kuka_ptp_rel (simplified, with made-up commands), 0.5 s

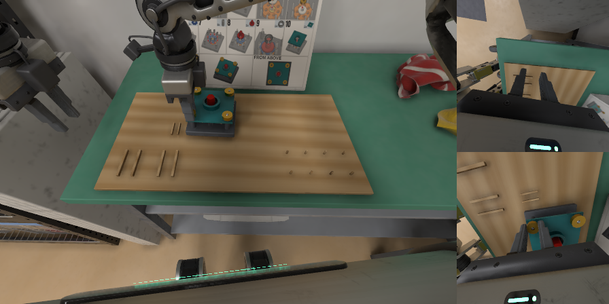R joints 109 1 -114 80 -66 72 166, 443 46 79, 1 0 -100, 100 -9 1, 22. L joints 104 64 -97 113 98 -93 125, 398 277 127, 0 0 -100, 97 -25 0, 28. Torso joints 380. Base. Head -6 56. Camera 111 -7 390, 56 -6 -83, -11 -99 0

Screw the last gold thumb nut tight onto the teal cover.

R: PTP_REL {A1 -0.50, A2 0.01, A3 0.48, A4 -0.18, A5 -0.64, A6 0.28, A7 -4.46}
R: GRIP(37.3)
L: PTP_REL {A1 -0.02, A2 0.00, A3 0.00, A4 -0.06, A5 0.00, A6 0.01, A7 -0.06}
L: GRIP(27.0)
